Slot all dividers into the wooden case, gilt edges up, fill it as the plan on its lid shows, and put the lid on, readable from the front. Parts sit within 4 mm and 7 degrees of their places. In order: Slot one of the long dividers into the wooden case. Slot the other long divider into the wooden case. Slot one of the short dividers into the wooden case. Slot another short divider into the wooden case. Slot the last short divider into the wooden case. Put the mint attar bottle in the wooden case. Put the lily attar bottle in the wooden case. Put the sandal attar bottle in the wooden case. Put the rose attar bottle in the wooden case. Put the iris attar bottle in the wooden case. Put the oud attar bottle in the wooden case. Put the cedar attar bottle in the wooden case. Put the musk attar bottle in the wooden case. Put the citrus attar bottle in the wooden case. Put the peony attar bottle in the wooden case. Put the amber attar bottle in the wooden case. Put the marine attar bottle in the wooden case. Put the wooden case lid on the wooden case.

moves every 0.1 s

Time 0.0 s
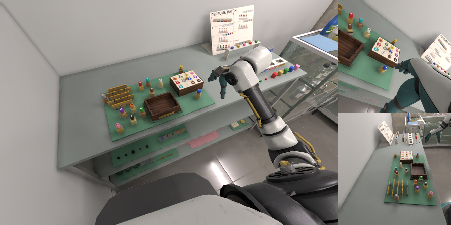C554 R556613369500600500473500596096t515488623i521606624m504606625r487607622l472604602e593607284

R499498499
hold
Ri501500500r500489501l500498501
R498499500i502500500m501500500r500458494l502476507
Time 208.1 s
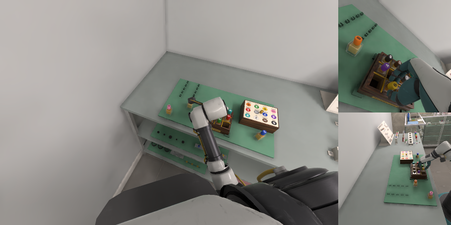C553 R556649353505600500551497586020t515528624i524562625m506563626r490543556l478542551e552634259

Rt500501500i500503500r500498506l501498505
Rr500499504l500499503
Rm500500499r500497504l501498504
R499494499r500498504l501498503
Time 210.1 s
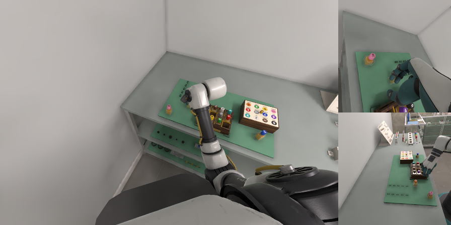C553 R527637364503600500460501592021t515529624i524565625m506565625r490540566l478539559e545630275

R471503509499480501500
R471504509500479501500
R471505508500479501500
R472505508500479501500
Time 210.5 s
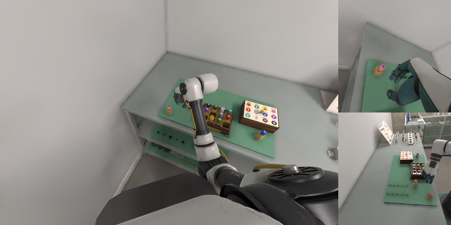C553 R516639367502600500436502577021t515529624i524565625m506565625r490540566l478539559e539628281

R473505508500480501500
R475506508500480501500
R477506507500480501500
R481505506500480501500
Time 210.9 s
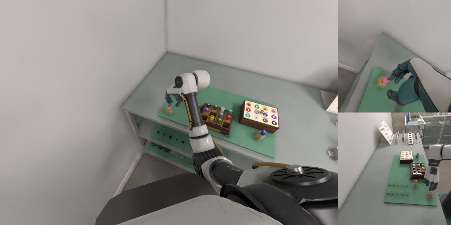C553 R508642370501600500419501559021t515529624i524565625m506565625r490540566l478539559e535625287

R483505504500480501500
R487505503500481501500
R491504501500482501500
R495502501500487500500
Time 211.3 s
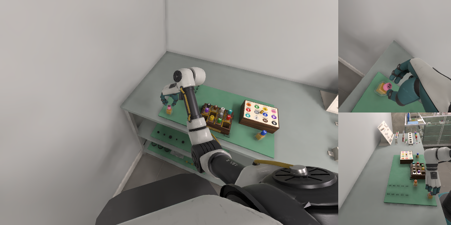C553 R503644372500600500407500536021t515529624i524565625m506565625r490540566l478539559e534622292

R498500499500494500500
hold
hold
hold
R499502499500504500500t500497500i500503500m500503500
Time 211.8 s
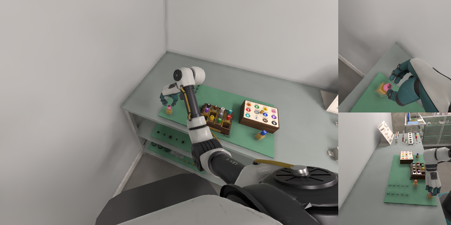C553 R502645372500600500405500531021t515529624i524565625m506565625r490540566l478539559e534621294

R499505500500507500500
R499508499500508500500
R500508500501507500500
R499511499
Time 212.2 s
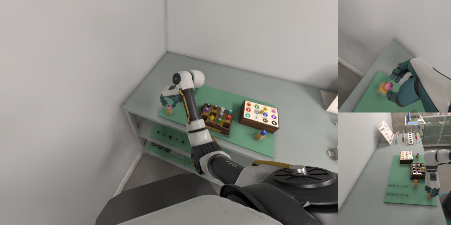C553 R502648373500600500408500539027t515526624i524568625m506568625r490540566l478539559e534622291

R499511499
R499507498
hold
hold
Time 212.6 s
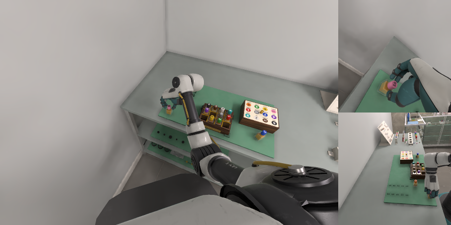C553 R502651373500600500409500541027t515526624i524568625m506568625r490540566l478539559e534623290

hold
Rt500506500i500495500m500496500
hold
Rt500506500i500495500m500496500
Rt500505500i500495500m500496500
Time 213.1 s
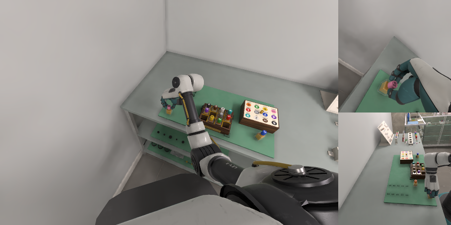C553 R502651373500600500409500540016t515532625i524562625m506564625r490540566l478539559e534623290

Rt500504500i500495500m500496500
Rt500499500m500496500
Rt501503499i499498499m500499500
Rt501508498i499497499m500499499r500500499l501500499
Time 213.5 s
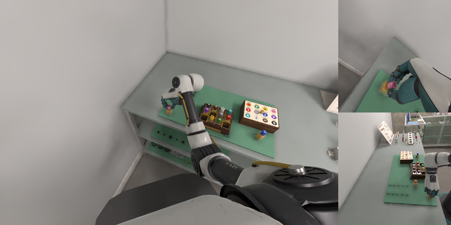C553 R502651373500600500409500540014t515532625i524560626m506561625r490540566l478539559e534623290

Rt502513496i499496498m500497498r500500497l501500497
Rt501513496i499494498m500496498
Rm500495498r500500497l501500497
R499498499i499493498r500500497
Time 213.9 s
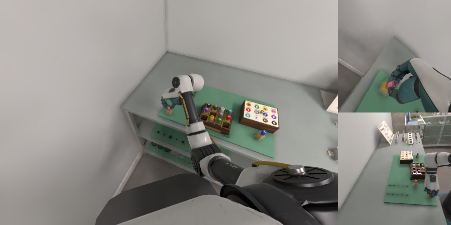C553 R502651373500600500409500540011t515535624i524560625m506561625r490540562l479539556e534623290

R499493499r500500497l500500498
R499485499r500500497l500500498
R503477498
R510472496500501500500r500501497l500501498
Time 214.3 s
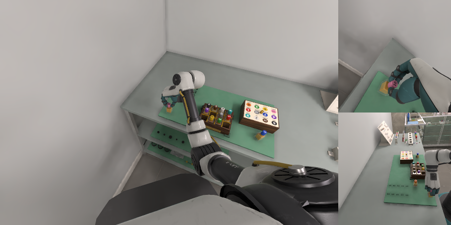C553 R503646372500600500409500541011t515534624i524560625m506561625r490540559l479540554e534623290

R523473491
R536476487500501500500
R546481483501501501500r499501498l500501499
R550486482
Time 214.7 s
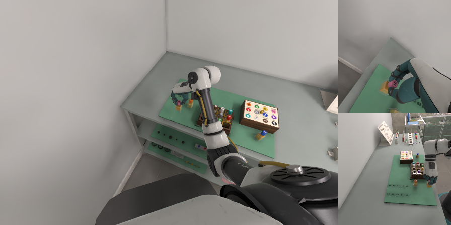C553 R518637367499600501409499542011t515534624i524560625m506561625r490542557l478541552e548624289

R551491481500501501500
R550494482500502500500t502511497r500502499l500501499
R549496482
R546498483500501500500
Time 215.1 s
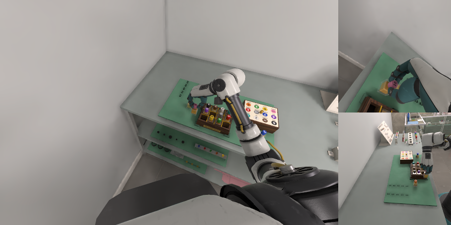C553 R535636361499600502410499544011t515534624i524560625m506561625r490543556l478542551e578619282

R539501485500501501500
R530504489
R518504493
R508502497
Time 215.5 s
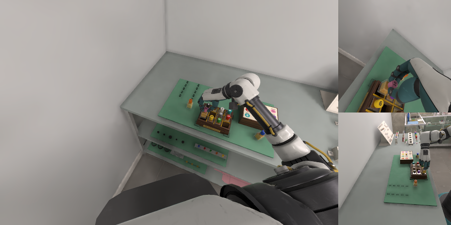C553 R548638357498600502411498545011t515534624i524560625m506561625r490543556l478542551e599606275

hold
hold
hold
hold
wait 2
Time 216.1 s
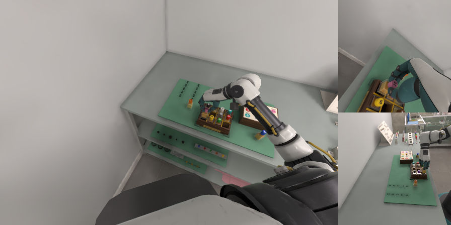C553 R548638356498600502411498545011t515534624i524560625m506561625r490543556l478542551e600605275

R499499500
hold
R499499500
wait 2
R500499499
R500501498501501500500
R500505498
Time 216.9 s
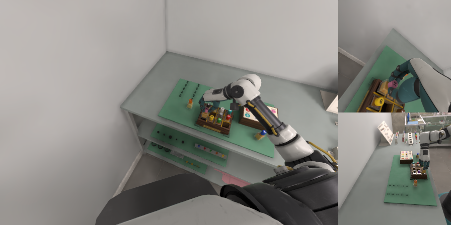C553 R548638356498600502411498545011t515534624i524560625m506561625r490543556l478542551e601604274

R499510499
R499516500
R499520500
R499520499
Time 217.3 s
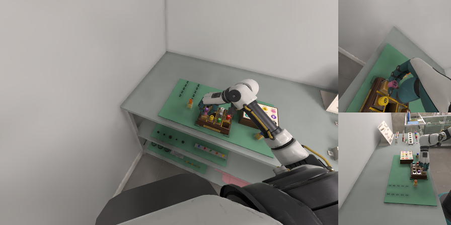C553 R548643356498600502411497545011t515534624i524560625m506561625r490543556l478542551e598608272

R499517500
R499509500
hold
hold
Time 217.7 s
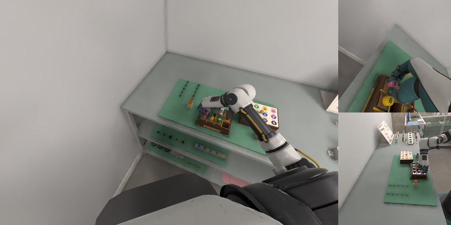C553 R549649356498600502411497545011t515534624i524560625m506561625r490543556l478542551e596611271

hold
R499499499t501505499i499497499m500497499
Rt499500500i500499500m500499500
Rt500498500i500502500m500502500
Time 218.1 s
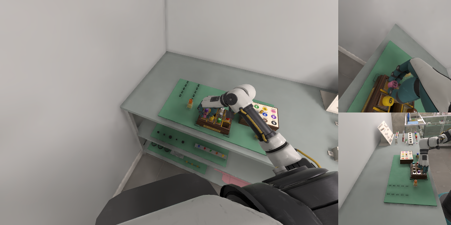C553 R549649356498600502411497545012t514533625i524560626m506562625r490543556l478542551e596611271

Rt500496500i500504500m500504500
Ri500504500m500504500
hold
R499498500m500500499
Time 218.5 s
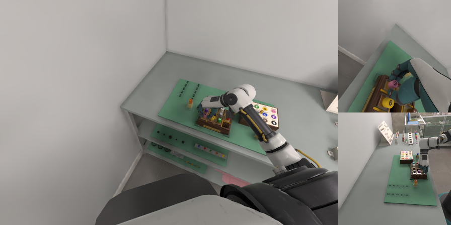C553 R549649356498600502411497545020t514530624i524564626m506566625r490543556l478542551e596611271

Rm500499500
R499493500
R499485499
R499477500499500499500
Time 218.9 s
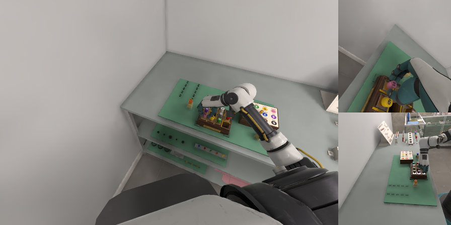C553 R549647356498600502411497545020t514530624i524565626m506565625r490543556l478542551e597610272

R498474500498500499500
R498478500498500498500t500499500i500501500r500498502l500499502
Rr500499504
R499496499t501499500i499500500r500498507l501498505
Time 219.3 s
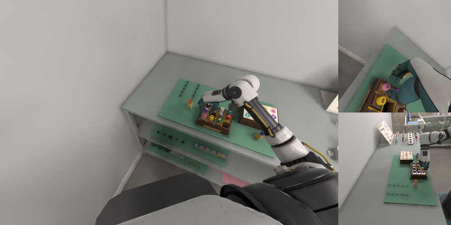C553 R549640356500600500411500546021t514529625i524565626m506565625r490542558l478541552e599607274

R499498500l501497504
Rr500500504l501499505
Rr500500502l500499504 B500500499
Rr500500502l500500502 B501503490
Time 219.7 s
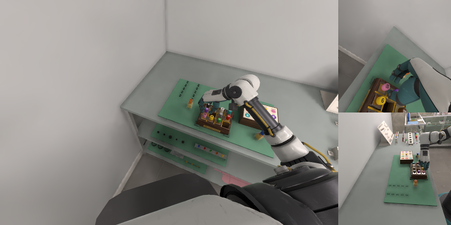C553 R549639356500600500411500546021t515529625i523565626m506565625r490541564l479539558e599607275

Rl500500501 B504507474
Rr500499501 B507512457
Rr500499501 B510516444
B511518437
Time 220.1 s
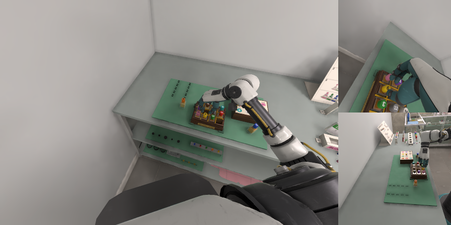C553 R548639356500600500411500546021t515529625i523565626m506565625r490540565l478539559e597607275

R498499500 B511518435
B510516441
B508513452
B505508468
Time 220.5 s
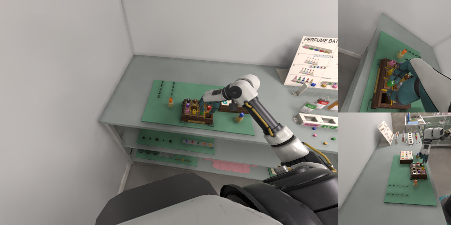C553 R549639356500600500411500546021t515529625i523565626m506565625r490540566l478539559e600606275

B502503486
hold
hold
hold
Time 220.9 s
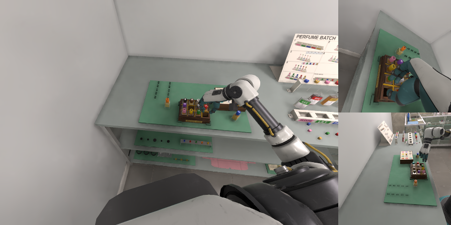C553 R549640356500600500411500546021t515529625i523565626m506565625r490540566l478539559e599606275

hold
R491496503500503500500t500497500i500503500m500503500
R484495508500507500500
R473495515500509500500
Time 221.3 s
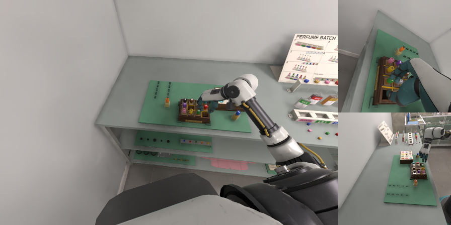C553 R546639358500600500413500549026t515527625i523567626m506567625r490540566l478539559e595610276

R463497520500510500500
R455500525500510500500
R452502526500510499500
R451502527500510499500
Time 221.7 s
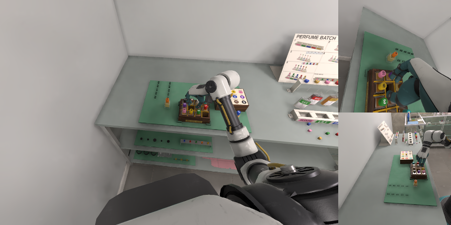C553 R533639366499600500419500559027t515526625i523568626m506568625r490540566l478539559e565623284

R452502526500510499500
R452504526501510499500
R453505525501510500500
R455506524501510500500
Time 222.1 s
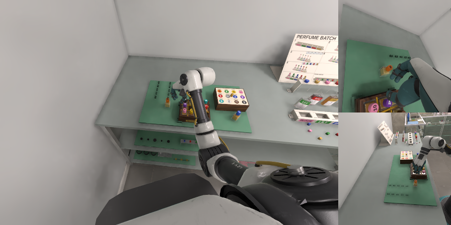C553 R512641378500600499429500571027t515526625i523568626m506568625r490540566l478539559e538623290

R460506522501510500500
R470507516501510499500
R480507511501509499500
R490505504501506500500
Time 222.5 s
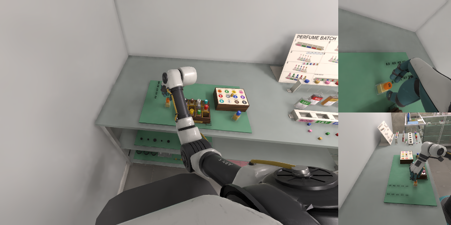C553 R500644385501600499439501579027t515526625i523568626m506568625r490540566l478539559e524619293

R496501501
hold
hold
hold
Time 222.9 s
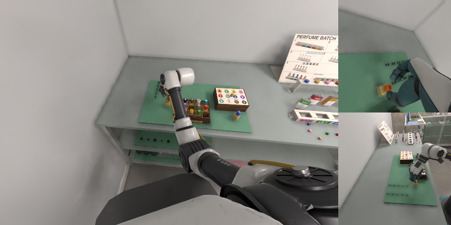C553 R499645386500600500441500581027t515526625i523568626m506568625r490540566l478539559e523619292

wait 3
R500498498
hold
hold
R499498499
hold
R500501499
R502506499500499500500
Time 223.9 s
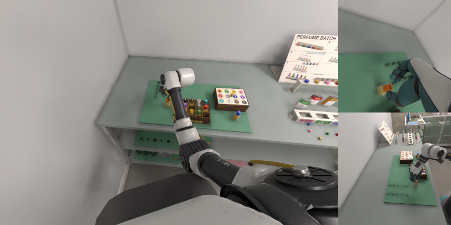C553 R499645385500600500441500581027t515526625i523568626m506568625r490540566l478539559e523620292

R502512499
R501515499
R500512499
R500506499
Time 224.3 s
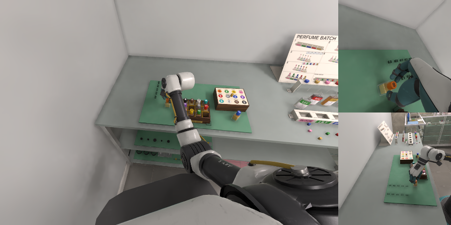C553 R500651386500600500440500580027t515526625i523568626m506568625r490540566l478539559e525620291

hold
hold
hold
Rt500506500i500494500m500495500
hold
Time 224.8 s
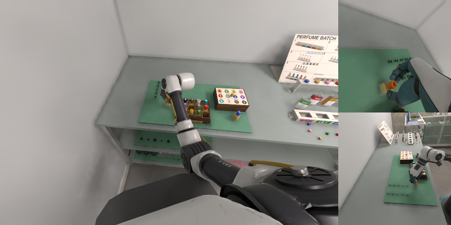C553 R500651386500600500440500580022t515529625i524565626m506565625r490540566l478539559e525621291

Rt500506500i500494500m500495500
Rt500505500i500494500m500495500
Rt500505500i500494500m500495500
Rt500500499i500498500m500495500
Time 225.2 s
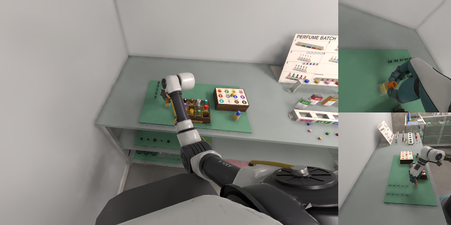C553 R500651386500600500440500580013t515532625i524560626m506560626r490540566l478539559e525621291

Rt500504499i500497499m500499499
Rt501509497i499495498m500498498r500500499l501500499
Rt501514496i499494498m500497498r500500497l501500497
hold
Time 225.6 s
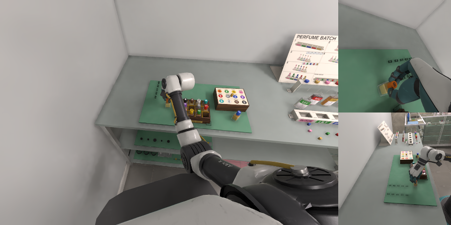C553 R500651386500600500440500580011t514533624i524559626m506560625r490540564l479539557e525621291

Ri499494498m500496498r500500497l501500497
R499497499t502511497r500500497
R499495499i499493498m499495498l500500498
R499487499t502512497r500500497l500500498
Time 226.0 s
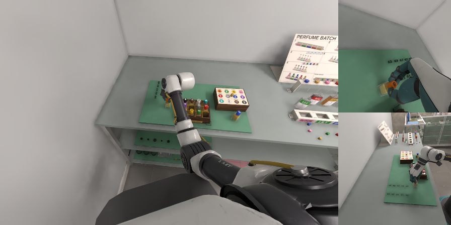C553 R500650386500600500440500580011t515533624i525559626m506560625r490540560l479539555e525621291

R500478498l500500498
R507468495r500501497l500501498
R515461491t502512496
R528460486i497492497l500501499
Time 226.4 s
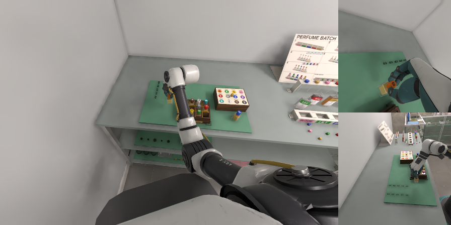C553 R504638383500600500440500580010t515534624i525560626m506559625r490540557l479540552e526620292

R539463481i497491497r499501499l500501499
R547470477500500500500
R550476475501501500500
R552482474r500502499l500501499
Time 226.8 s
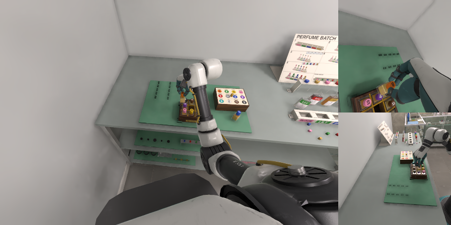C553 R522627375500600502441499581010t515534624i524560626m506558625r490541557l478541551e542623291

R553486474
R550493476
R547498477
R541507479500500501500
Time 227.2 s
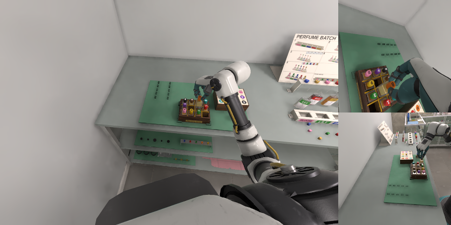C553 R540626367500600502441499581010t515534624i524560626m506558625r490543556l478542551e575619283

R536517481
R525525486
R513527492
R503521498
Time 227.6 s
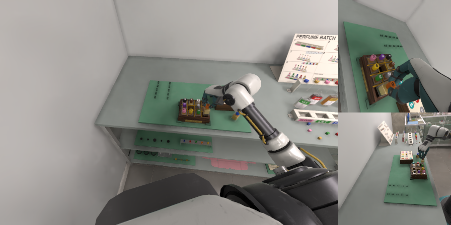C553 R550636361499600502441498581010t515534624i524560626m506558625r490543556l478542551e596610272

hold
R499502500i498490496m501497499
hold
hold
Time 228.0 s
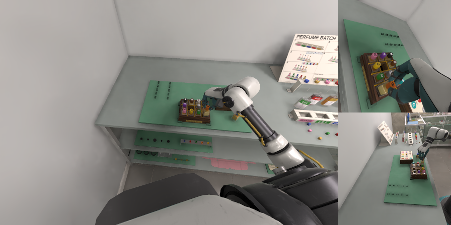C553 R551637361499600502441498581010t515534624i524559626m506559625r490543556l478542551e597611270

R500498500500502501500
R500498501500505503500
R501498501500506504500
R501499501499505504500
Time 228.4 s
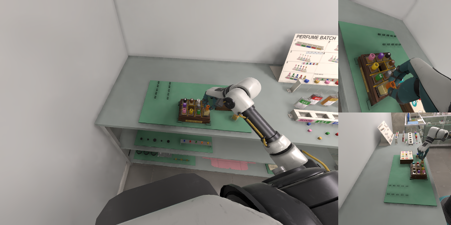C553 R551637361495600502446496584010t515534624i524559626m506559625r490543556l478542551e598609270

R500503500499503502500
R499509500
R499516500
R499520500
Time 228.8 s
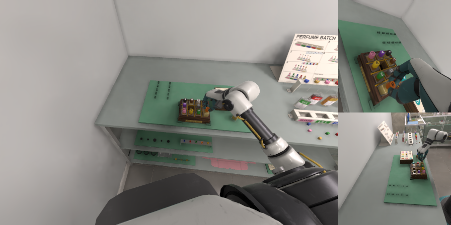C553 R551642362494600501448496585010t515534624i524559626m506559625r490543556l478542551e597611269

R499520500t503512497m500497499
R499516499
R499509499
hold
